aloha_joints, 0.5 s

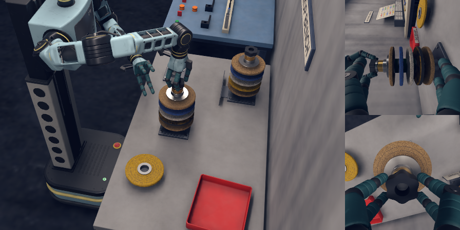R joints 123 24 -122 82 -58 79 156, 524 -125 265, 0 0 -100, 34 94 0, 46, tips 18 -31 131, 19 31 131, -19 31 131, -19 -32 131. L joints -10 34 -40 127 54 -10 -36, 381 -33 157, 56 -83 -5, -3 4 -100, 112, tips 19 66 131, 19 -66 131, -19 -66 131, -19 66 131. Torso joints 693. Base. Camera 702 -1257 1291, -12 68 -73, 98 19 2
[-0.168, 0.601, -0.692, 2.215, 0.950, -0.183, -0.621, 1.00, 0.019, 0.066, 0.131, 0.019, -0.066, 0.131, -0.019, -0.066, 0.131, -0.019, 0.066, 0.131, 2.142, 0.420, -2.130, 1.433, -1.010, 1.382, 2.729, 0.41, 0.018, -0.031, 0.131, 0.019, 0.031, 0.131, -0.019, 0.031, 0.131, -0.019, -0.032, 0.131, 0.693, 0.000, 0.000, 0.000]

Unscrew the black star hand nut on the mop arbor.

[-0.167, 0.603, -0.694, 2.214, 0.952, -0.179, -0.621, 1.00, 0.019, 0.066, 0.131, 0.019, -0.066, 0.131, -0.019, -0.066, 0.131, -0.019, 0.066, 0.131, 2.094, 0.444, -2.056, 1.434, -1.072, 1.423, 2.143, 0.20, 0.019, -0.002, 0.120, 0.019, -0.010, 0.113, -0.019, -0.010, 0.114, -0.019, 0.009, 0.114, 0.694, 0.000, 0.000, 0.000]
